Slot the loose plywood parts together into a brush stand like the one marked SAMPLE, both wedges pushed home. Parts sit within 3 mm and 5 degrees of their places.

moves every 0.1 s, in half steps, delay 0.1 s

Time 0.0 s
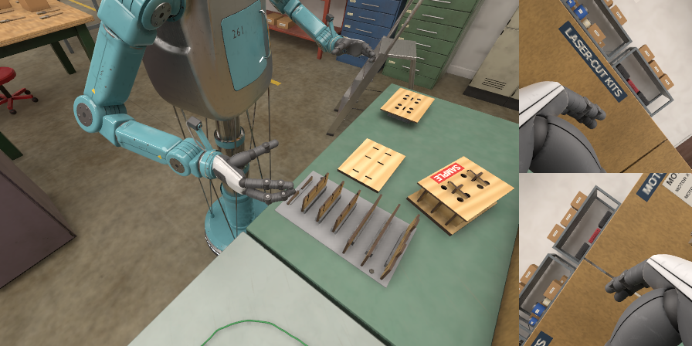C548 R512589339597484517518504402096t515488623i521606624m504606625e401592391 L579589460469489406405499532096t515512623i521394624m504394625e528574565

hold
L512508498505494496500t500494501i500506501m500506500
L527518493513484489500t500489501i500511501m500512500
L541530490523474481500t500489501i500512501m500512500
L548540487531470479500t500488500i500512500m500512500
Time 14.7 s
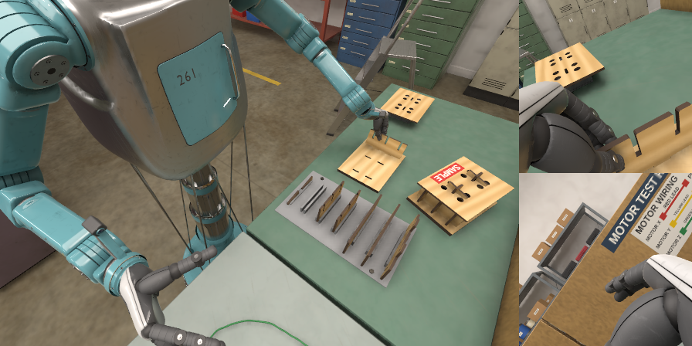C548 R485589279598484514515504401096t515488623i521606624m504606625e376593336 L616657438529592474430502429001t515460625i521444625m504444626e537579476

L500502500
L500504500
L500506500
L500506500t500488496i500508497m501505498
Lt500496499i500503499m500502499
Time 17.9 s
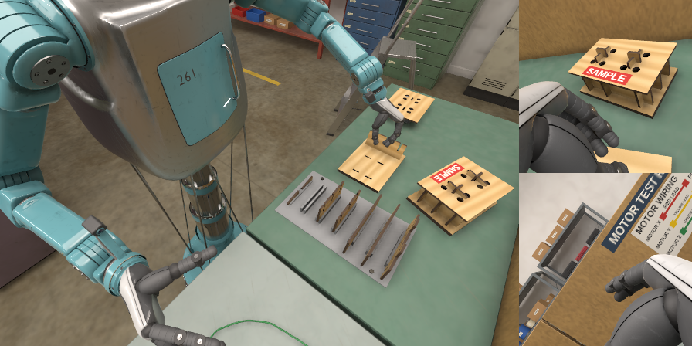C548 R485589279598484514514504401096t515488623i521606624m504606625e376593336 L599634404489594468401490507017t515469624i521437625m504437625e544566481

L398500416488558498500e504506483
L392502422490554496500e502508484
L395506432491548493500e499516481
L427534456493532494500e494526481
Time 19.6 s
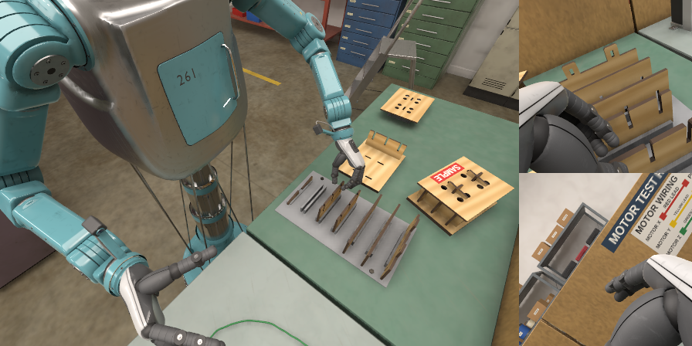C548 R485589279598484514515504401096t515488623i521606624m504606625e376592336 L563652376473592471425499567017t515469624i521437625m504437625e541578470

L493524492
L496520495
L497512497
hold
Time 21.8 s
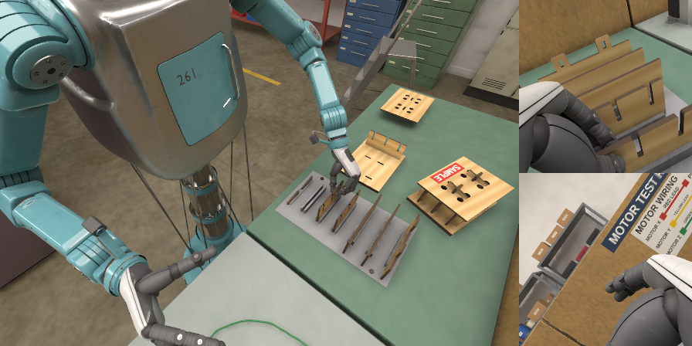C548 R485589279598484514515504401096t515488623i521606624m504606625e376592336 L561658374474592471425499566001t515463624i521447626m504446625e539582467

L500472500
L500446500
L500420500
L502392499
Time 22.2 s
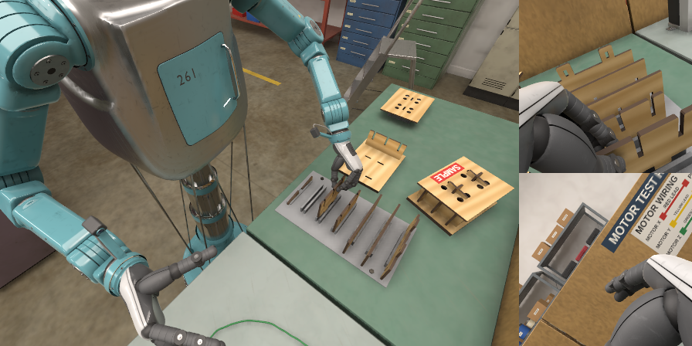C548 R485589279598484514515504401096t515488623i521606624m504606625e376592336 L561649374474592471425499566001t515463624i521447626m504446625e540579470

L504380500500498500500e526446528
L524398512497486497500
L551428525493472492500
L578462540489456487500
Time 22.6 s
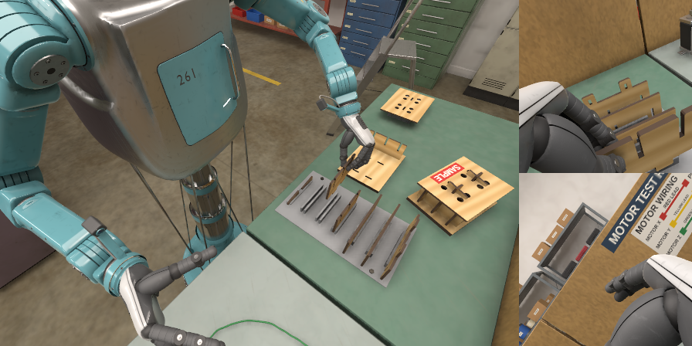C548 R485589279598484514515504401096t515488623i521606624m504606625e376592336 L563629375476592469422501563001t515463624i521447626m504446625e544570476

L597488550486444482500
L598500558488438481500
L589502562488434481500
L574502563493432481500e470538499
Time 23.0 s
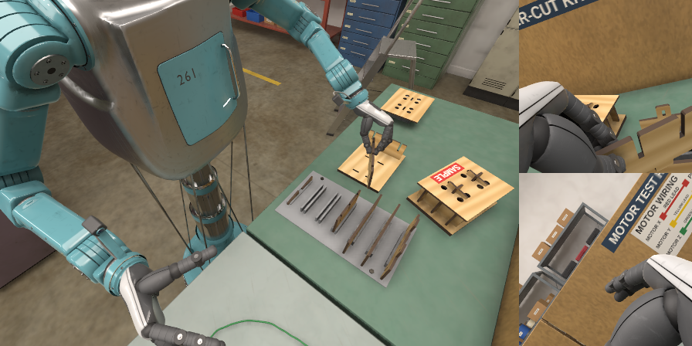C548 R486589279598484514515504401096t515488623i521606624m504606625e376592335 L585624386504590457404516524001t515463624i521447626m504446625e539573482

L562504564495432483500e476536488
L549502569500432485500
L535504572504432488500
L519504576506432489500
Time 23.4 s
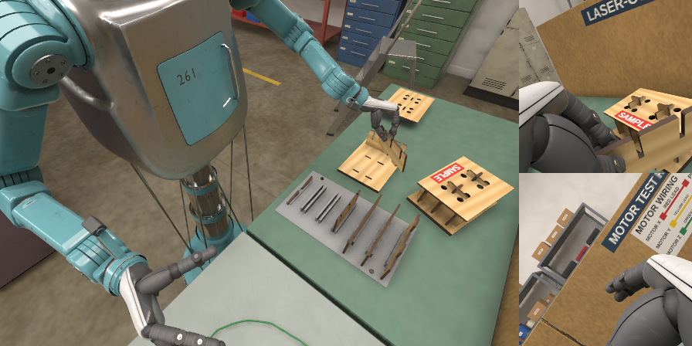C548 R485589279598484514515504401096t515488623i521606624m504606625e376592336 L599624400535587464407527476001t515463624i521447626m504446625e534580481

L509504578510432492500
L501510579512434493500e490528465
L496522572513442495500
L496542545509464496500
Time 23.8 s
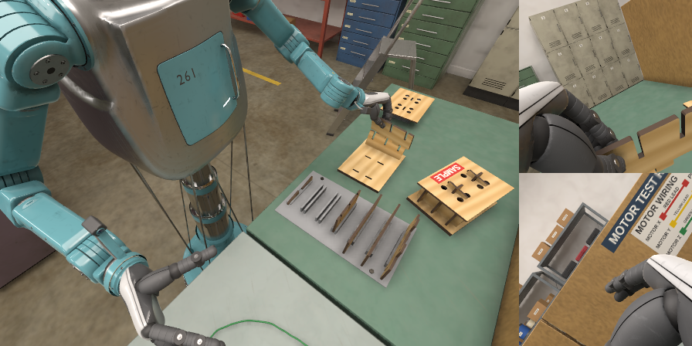C548 R485589279598484514515504401096t515488623i521606624m504606625e376592336 L601625418551585490429535439001t515463624i521447626m504446625e530586475

L498558516
L498550501
L497532499
L499516498
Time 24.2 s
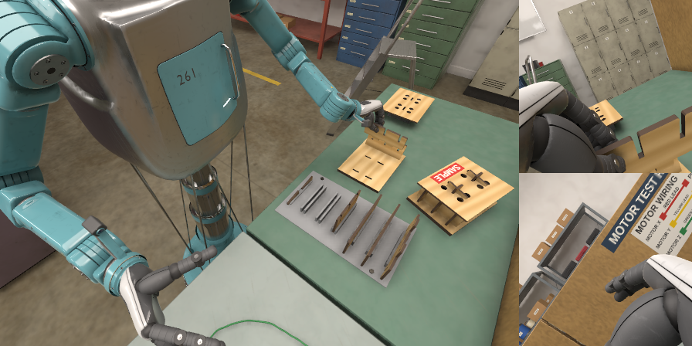C548 R485589279598484514514504401096t515488623i521606624m504606625e376592336 L601634422553585498437538433001t515463624i521447626m504446625e528590470

hold
hold
hold
L498510501504496494500
L497522499507494491500
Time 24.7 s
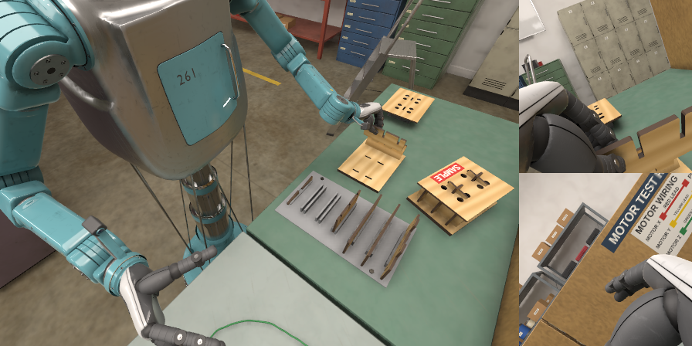C548 R485589279598484514514504401096t515488623i521606624m504606625e376592336 L601636422552585498436538433001t515463624i521447626m504446625e527591470

L497546497506496493500t501484495
L499568498e491514471
L498574501e493514471
L500564500e493512472
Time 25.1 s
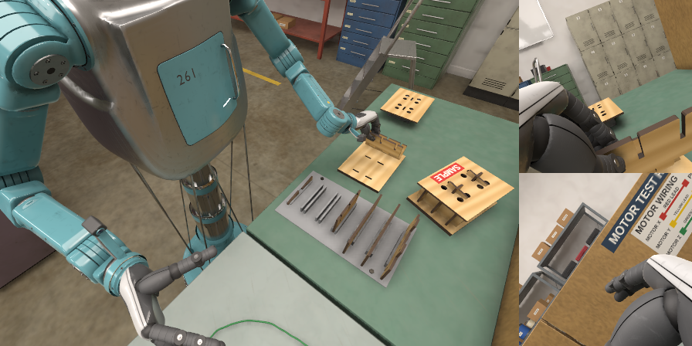C548 R485589279598484514514504401096t515488623i521606624m504606625e376592336 L601645422556583503440543433001t515462624i521447626m504446625e525594464

L500544500
L499524498
L500510500
hold
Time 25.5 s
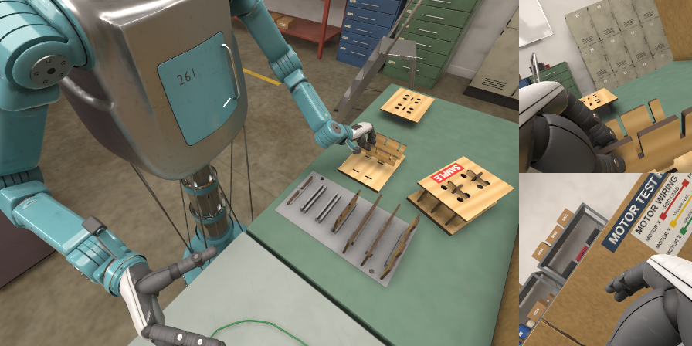C548 R486589279598484514514504401096t515488623i521606624m504606625e376592336 L601655422556583503440543433001t515462624i521447626m504446625e524596460

hold
hold
L500500500
L497504499498500501500
L497506499
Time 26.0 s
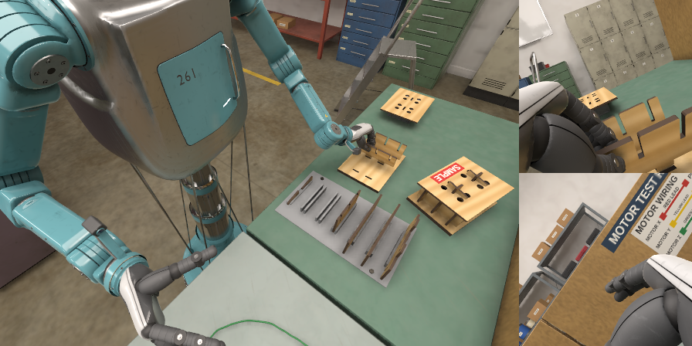C548 R485589279598484514514504401096t515488623i521606624m504606625e376592336 L601656422556583503440543433001t515462624i521447626m504446625e524596460

L500506500
L500504500
L497504497
L497502499496500501500
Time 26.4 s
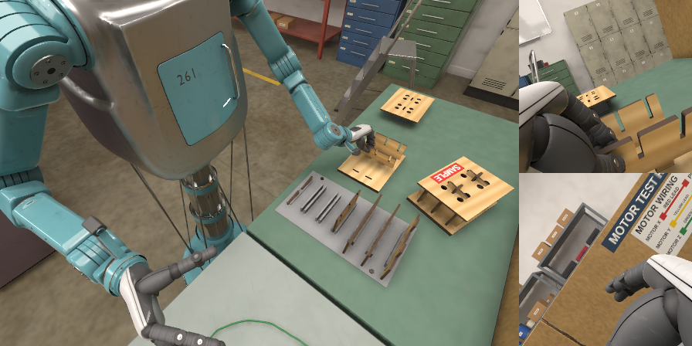C548 R486589279598484514515504401096t515488623i521606624m504606625e376592336 L600657422556583502440542432001t515462624i521447626m504446625e524596459

L503500503494500507500
L507496506489500511500
L507496508485500512500
L508496510485500512500
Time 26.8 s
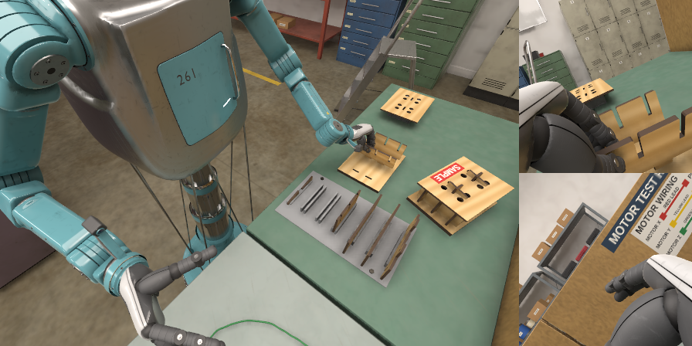C548 R486589279598484514515504401096t515488623i521606624m504606625e376592336 L601657422551586497438535430001t515462624i521447626m504446625e524596461

L510496509486502514500
L511496511486500514500
L511498511486500514500
L509500512486500514500
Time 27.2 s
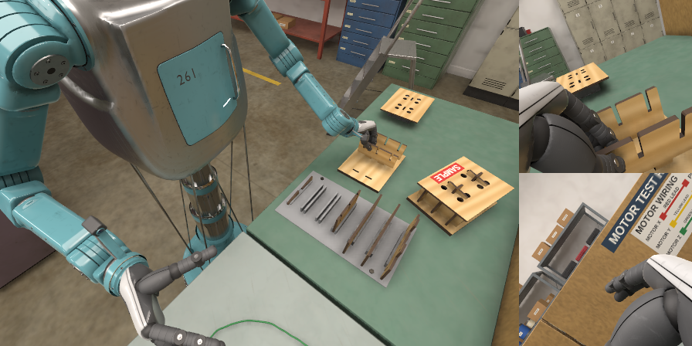C548 R485589279598484514515504401096t515488623i521606624m504606625e376592336 L602656424543590488435521427001t515462624i521447626m504446625e525594466

L509500512486500514500
L508500510487500511500
L509502507488500509500
L507504506490500508500
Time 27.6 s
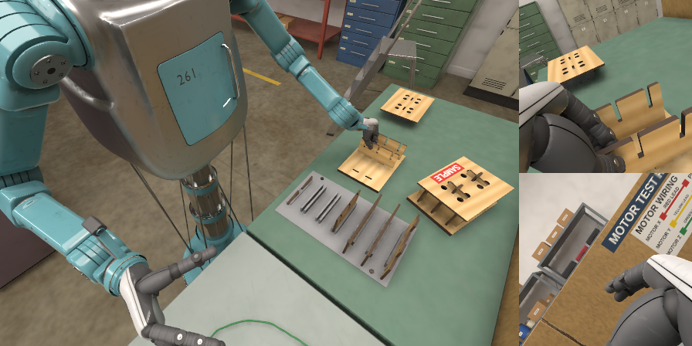C548 R485589279598484514515504401096t515488623i521606624m504606625e376592336 L604657426534592479434508426001t515462624i521447626m504446625e527592470

L507502506492500507500
L504502505
hold
hold
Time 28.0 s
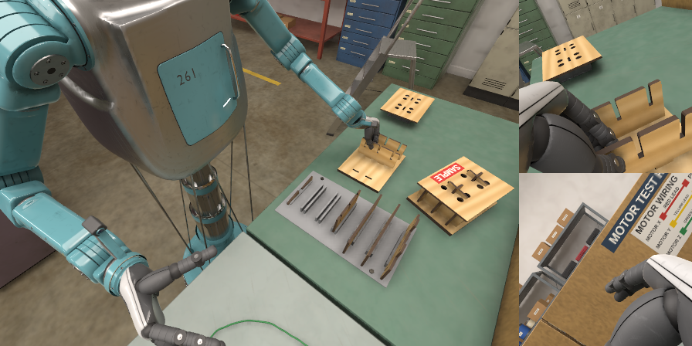C548 R486589279598484514515504401096t515488623i521606624m504606625e376592336 L605657427531592475433502425001t515462624i521447626m504446625e527591471

hold
L500502500
L500506500
L500506500
L500506500t501488496i500509497m501504498
Lt500496499i500503499m500501499
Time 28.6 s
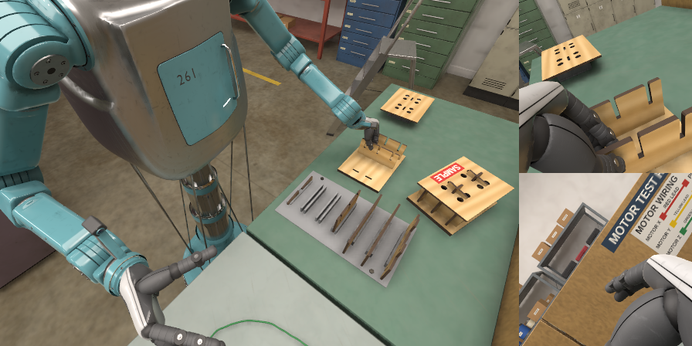C548 R485589279598484514515504401096t515488623i521606624m504606625e376592336 L605658426531592475433502425001t515462624i521447626m504446625e527591471

Lt500501500i500499500m500499500
Lt500501500i499499500
Lt500502500i499498500m500498500
Lt500502500i500498500m500497500
Lt500505500i500493500m500494500
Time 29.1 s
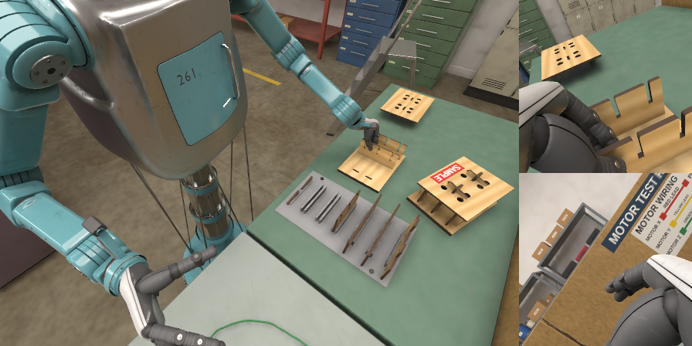C548 R486589279598484514514504401096t515488623i521606624m504606625e376592336 L605659426531592475433502425005t514465625i521445626m504444625e527591471

Li500493500m500494500
Lt501503500
hold
hold
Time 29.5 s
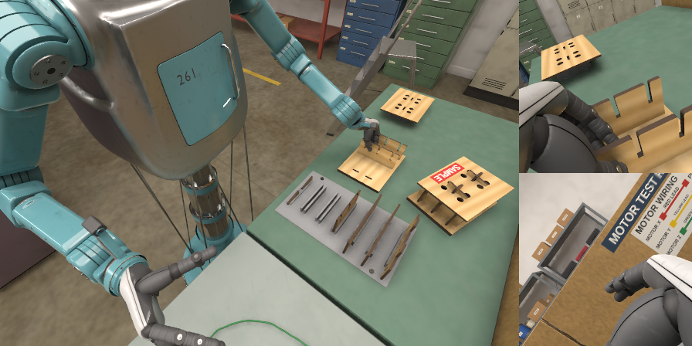C548 R485589279598484514515504401096t515488623i521606624m504606625e376592336 L605659426531592475433502425016t514469625i521438626m504438625e527591470

Li500500499
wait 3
L495488504e505490513
L492472507
L492442507
